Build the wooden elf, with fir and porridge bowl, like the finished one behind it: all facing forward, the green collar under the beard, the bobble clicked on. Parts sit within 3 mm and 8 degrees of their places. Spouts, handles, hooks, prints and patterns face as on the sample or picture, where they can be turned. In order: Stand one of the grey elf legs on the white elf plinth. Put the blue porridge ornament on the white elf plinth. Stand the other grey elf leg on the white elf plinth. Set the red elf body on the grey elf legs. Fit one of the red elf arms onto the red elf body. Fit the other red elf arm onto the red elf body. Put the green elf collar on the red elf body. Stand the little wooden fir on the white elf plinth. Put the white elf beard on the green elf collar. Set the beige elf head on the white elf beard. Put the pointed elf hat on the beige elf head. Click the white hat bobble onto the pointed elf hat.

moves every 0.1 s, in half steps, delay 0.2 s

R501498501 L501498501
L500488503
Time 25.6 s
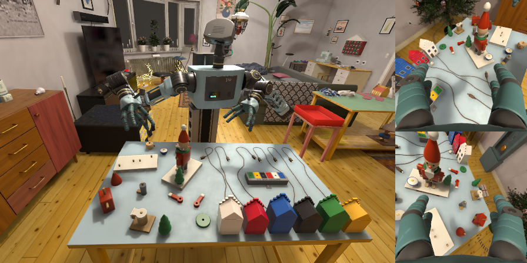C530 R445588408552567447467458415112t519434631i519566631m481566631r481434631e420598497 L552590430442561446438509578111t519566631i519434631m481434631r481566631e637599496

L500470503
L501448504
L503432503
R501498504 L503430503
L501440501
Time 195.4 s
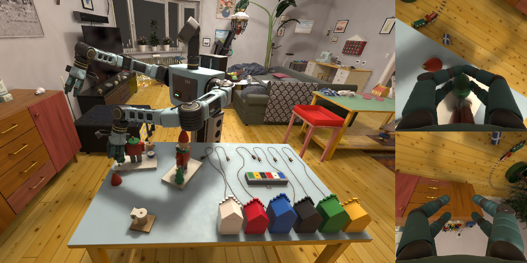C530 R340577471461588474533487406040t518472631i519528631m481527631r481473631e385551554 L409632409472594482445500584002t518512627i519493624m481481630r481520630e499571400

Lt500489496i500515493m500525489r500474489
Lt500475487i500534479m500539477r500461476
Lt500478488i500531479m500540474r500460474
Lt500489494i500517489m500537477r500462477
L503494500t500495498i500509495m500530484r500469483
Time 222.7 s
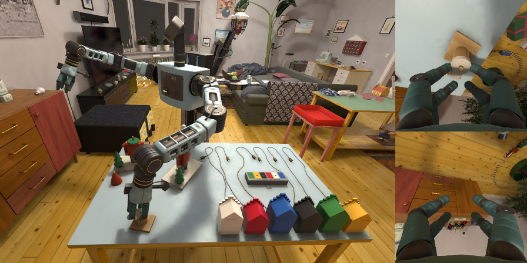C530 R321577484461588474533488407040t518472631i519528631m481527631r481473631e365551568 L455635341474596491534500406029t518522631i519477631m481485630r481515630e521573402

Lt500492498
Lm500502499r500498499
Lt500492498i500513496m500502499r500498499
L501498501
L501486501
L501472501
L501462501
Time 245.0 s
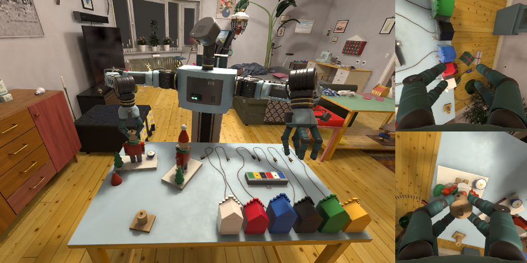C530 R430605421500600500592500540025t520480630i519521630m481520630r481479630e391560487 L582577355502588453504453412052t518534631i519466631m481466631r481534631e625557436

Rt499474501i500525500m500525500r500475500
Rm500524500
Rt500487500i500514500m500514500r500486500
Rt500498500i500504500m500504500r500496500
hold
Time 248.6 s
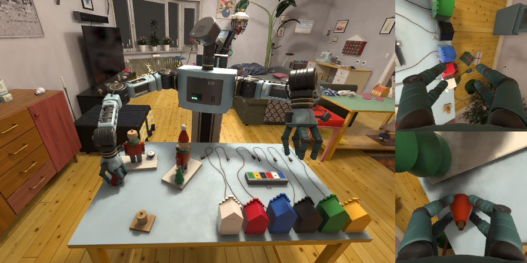C530 R417648390500600500598500482021t519482629i519519630m481519630r481481630e404574463 L582577355502588453504453412052t518534631i519466631m481466631r481534631e625557436

Rt499516494i500474488m500474488r500527488
Ri500475489m500475488r500526488
Rt499515494i500476489m500475489r500525489
Rm500476489
Ri500477490
Rr500524490
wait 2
R500498503
R500486503
R499472501
R499462501
R501460501t499514495m500477490
R503472503
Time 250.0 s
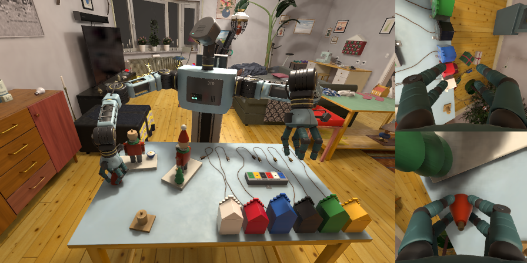C530 R416644390500600500598500482020t519482629i519518630m481519630r481481630e404573464 L582577354502588453504453412052t518534631i519466631m481466631r481534631e625557436

R501484501
hold
hold
Ri500478491r500523490
hold
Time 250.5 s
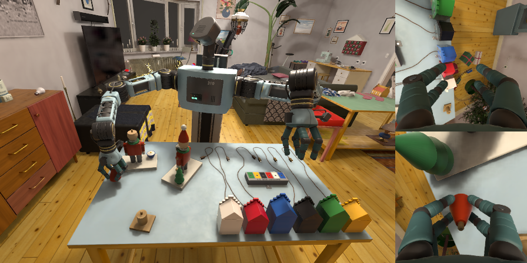C530 R417641390500600500598500482020t519482630i519518630m481519630r481481630e403571464 L582577354502588453504453412052t518534631i519466631m481466631r481534631e625557436

R500490503
R500474506
R503448509500496500500m501478490
R505420514500492500500t499513495
R508396520500488500500
R509380524500486500500e484454518
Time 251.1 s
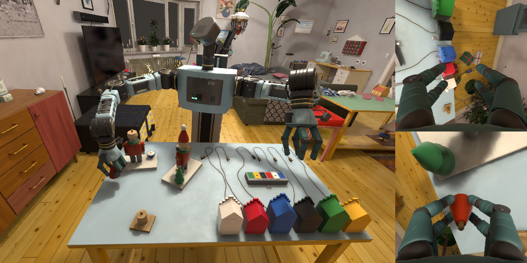C530 R417634391500600500599500484020t519482630i519518630m481519630r481481630e402569466 L582577354502588453504453412052t518534631i519466631m481466631r481534631e625557436

R511374526500484500500e488450517
R511370526500482500500
R512370527500480500500
R513370531501478499500
R519382546503478500500
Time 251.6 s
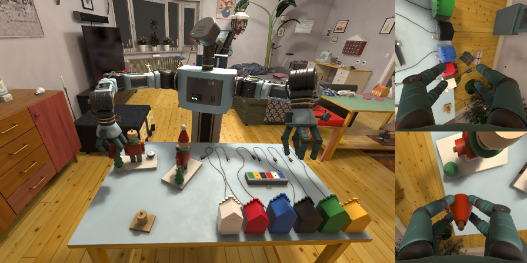C530 R419605396500600499600500497020t519482630i519518630m481519630r481481630e399559470 L582577354502588453504453412052t518534631i519466631m481466631r481534631e625557436

R528402567503480500500
R538432589501482501500
R543462603500482500500e473492559
R543492600501484499500e475496560
R536514584e480506549
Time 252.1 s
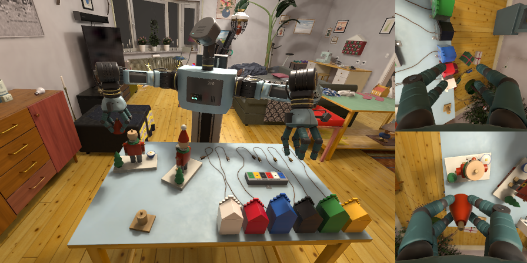C530 R425589410499600499599501510020t519482630i519518630m481519630r481481630e395554478 L582577354502588453504453412052t518534631i519466631m481466631r481534631e625557436

R527530560504494499500e485512536
R515536533
R505530514
hold
hold
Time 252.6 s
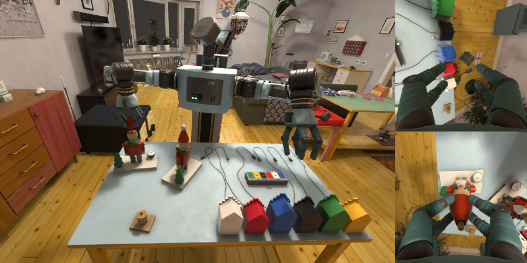C530 R430594421500600500599500515020t519482630i519518630m481519630r481481630e392556485 L582577354502588453504453412052t518534631i519466631m481466631r481534631e625557436

hold
hold
R500504503t499521491i501467482m501466482r501534481
R501508501t499526487i501461475m501460475r501540474
R501514501t499527486i501461474m501460473r501541473
R500516500i501461474m501461474r501541473
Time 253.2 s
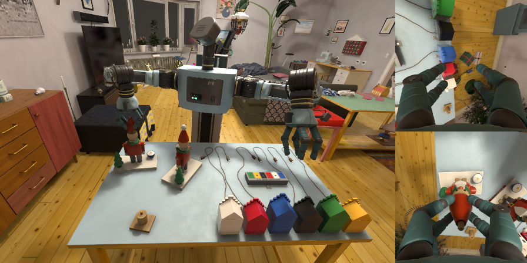C530 R430595421500600501599500515019t519482629i519518630m481518630r481481630e392556485 L582577354502588453504453412052t518534631i519466631m481466631r481534631e625557436

R499518501t499526487i501462475r501540474
R500520503
R500524503
R500526503
hold
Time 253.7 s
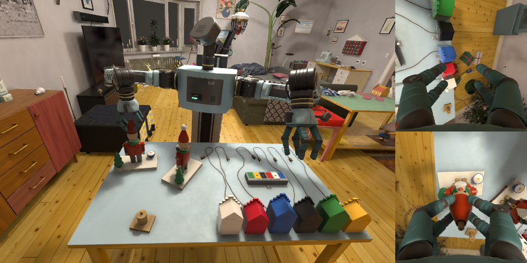C530 R430599421500600500599500515019t520483629i519518630m481518630r481481630e392558486 L582577355502588453504453412052t518534631i519466631m481466631r481534631e625557436

Rt499525488i501462476m501461475r501540474
R499506501
R499500501501500499500
hold
hold
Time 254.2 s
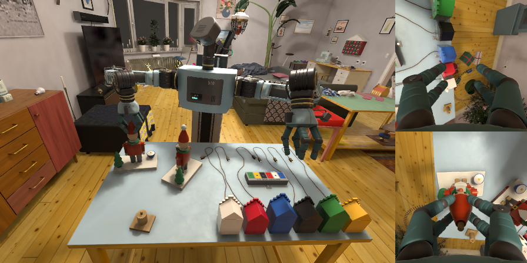C530 R430600421500600500599500515019t520483629i519517630m481518630r481481630e392558486 L582577355502588453504453412052t518534631i519466631m481466631r481534631e625557436

R500500503
hold
hold
Rt499513495i501479490m501478490r501523490 L494512511503492500500t500503500i500497500m500497500r500503500
Rt500499500i500499500m500499500r500500499 L485530522506484500500
Rt500498500i500502500m500502500r500498500 L472556538511468500500
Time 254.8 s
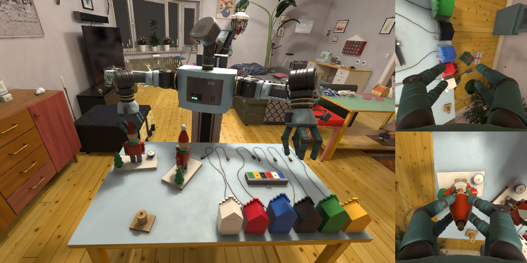C530 R430600421500600501599500515019t520483629i519518630m481518630r481481630e392558486 L582578355502589454504454412053t518535631i519466631m481466631r481534631e625557436

Rt500497500i500504500m500504500r500496500 L462574547517452500500
R499500501t499491500i500510500m500510500r500491500 L456586553523440501500
R499496501t499488501i500512501m500513501r500489501 L455590551525434503500
R500482500m500511501r500492501 L454590544525432506500
R501462501t500496501i500505501m500505501 L453588534524430508500
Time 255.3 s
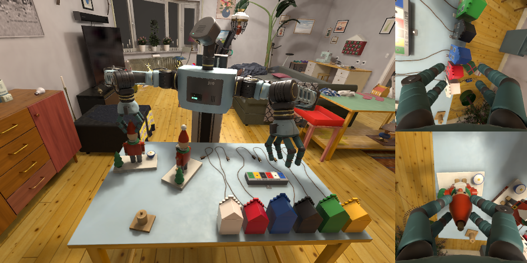C530 R430599421500600501599500515042t519471630i519529631m481529630r481470631e392558486 L574595365516594470540466415057t518537631i519463631m481464631r481537631e622560432

R497434500i500501500m500501500r500499500 L450586523522430512500
R490414496496502501500m500499500 L446588510521430513500
R471406481486510503500 L443588499519430517500
R451414469476518504500 L441590490518430519500
R434436457469524505500 L438592484515430519500
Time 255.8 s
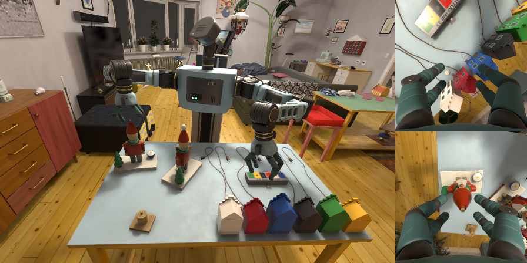C530 R428586420500600498599501514046t519469631i519531631m481532631r481468631e392554484 L564612368517598493577482438057t518537631i519463631m481464631r481537631e611566423

R425456453466526508500 L438596482512434519500
R422476450466526511500e495496521 L448594483508444517500
R422488450467526512500 L461586488504458516500e468530489
R421496449467526512500 L478568494501476510500e480524497
R423500449467526512500 L492550497
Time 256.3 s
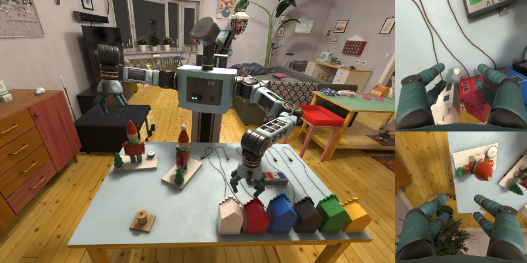C530 R413577409492597476600506495046t519469631i519531631m481531631r481468631e392553488 L551632365504600508597498478057t518537631i519463631m481463631r481537631e600575418

R426500452470524512500 L497528500
R433502456476520512500
R447502465484514510500 L501502501
R462502475490508507500
R479500487
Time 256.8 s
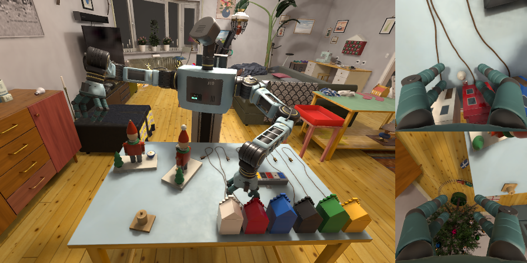C530 R397577397480589460597511477046t519469631i519531631m481531631r481468631e391554490 L550639365502600508598500482057t518537631i519463631m481463631r481537631e599577418

hold
hold
R501500501499500501500
hold
hold
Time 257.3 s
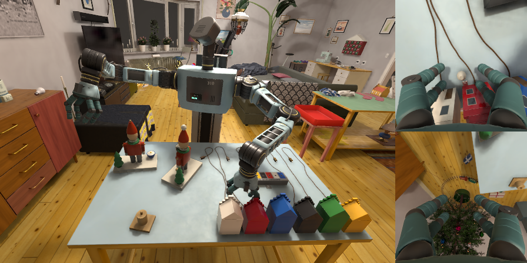C530 R395577396478588459596512476046t519469631i519531631m481531631r481468631e391554489 L550639365502600508598500482057t518537631i519463631m481463631r481537631e599577418

hold
hold
L504500502
hold
hold
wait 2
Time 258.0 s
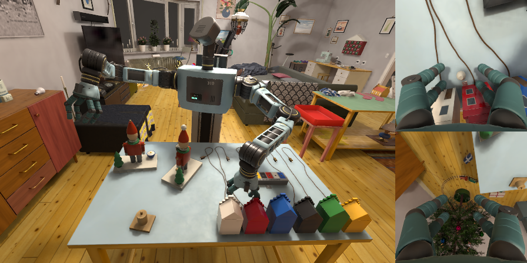C530 R395577396478588458596512476046t519469631i519531631m481531631r481468631e391554490 L550639365502600508598500482057t518537631i519463631m481463631r481537631e599577418

L501520501t500495500i500505500m500505500r500495500
L501538501
L500548503t500495500i500505500r500495500
L500544503t500495500i500505500m500505500r500495500
L500528503t500495500i500505500m500505500r500495500
Lt500496500i500505500r500495500
